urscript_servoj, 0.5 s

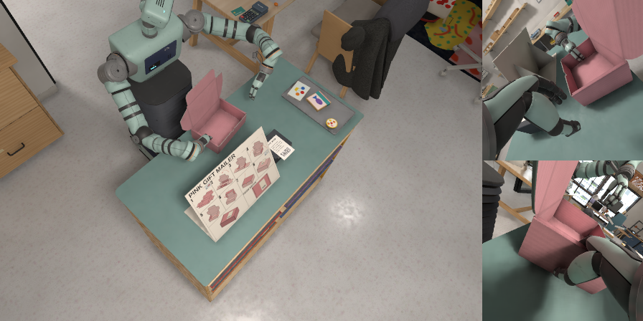R joints 59 22 -4 76 130 -139 3, 540 -111 839, -25 15 -96, -3 99 16, 5, tips 13 37 103, 18 53 104, 3 56 104. L joints 68 61 -25 92 132 -100 5, 559 203 965, -6 -10 -99, -37 93 -7, 44, tips 12 -11 104, 18 -67 105, 4 -67 105. Torso joints 153. Base. Camera 1184 -609 2239, -29 36 -89, 71 70 5
servoj([1.0363, 0.3792, -0.0686, 1.3238, 2.2701, -2.4185, 0.0500]) # right
rq_move(239) # right
set_thumb([0.013, 0.037, 0.103]) # right
set_index([0.018, 0.053, 0.104]) # right
set_middle([0.003, 0.056, 0.104]) # right
servoj([1.1943, 1.0578, -0.4350, 1.5972, 2.2992, -1.7465, 0.0901]) # left
rq_move(117) # left
set_thumb([0.012, -0.011, 0.104]) # left
set_index([0.018, -0.067, 0.105]) # left
set_middle([0.004, -0.067, 0.105]) # left
set_torso([0.153])
set_base([0.000, 0.000, 0.0000])

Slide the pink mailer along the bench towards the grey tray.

servoj([1.0195, 0.3545, -0.0526, 1.2935, 2.2245, -2.4163, 0.0023]) # right
rq_move(255) # right
set_thumb([0.014, 0.044, 0.099]) # right
set_index([0.018, 0.046, 0.102]) # right
set_middle([0.004, 0.055, 0.104]) # right
servoj([1.2002, 1.0406, -0.4247, 1.5800, 2.2961, -1.7680, 0.0971]) # left
set_middle([0.004, -0.068, 0.105]) # left
set_torso([0.151])
